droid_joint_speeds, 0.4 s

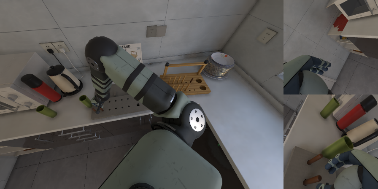R joints 122 -10 7 105 -4 19 -8, 528 -76 894, -1 0 -100, 94 35 -1, 31, tips 13 18 104, 20 61 105, 6 61 106, -8 34 55. L joints 157 -8 -58 121 -31 -10 6, 411 457 1154, 0 0 -100, -82 -58 0, 81, tips 13 10 103, 18 -89 104, 3 -89 105, -11 -90 102. Torso joints 781. Base. Head -48 56. Camera 102 -51 1501, 37 -41 -83, -74 -67 0

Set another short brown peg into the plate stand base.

[-0.11, -0.02, 0.00, -0.03, 0.01, 0.08, 0.00, 0.81, 0.000, 0.020, -0.001, -0.001, -0.021, 0.000, 0.000, -0.025, -0.002, 0.000, 0.000, 0.000, 0.00, 0.00, 0.00, 0.00, 0.00, 0.00, 0.00, 0.00, 0.000, 0.000, 0.000, 0.000, 0.000, 0.000, 0.000, 0.000, 0.000, 0.000, 0.000, 0.000, 0.000, 0.000, 0.000, 0.000, 0.00, 0.00]
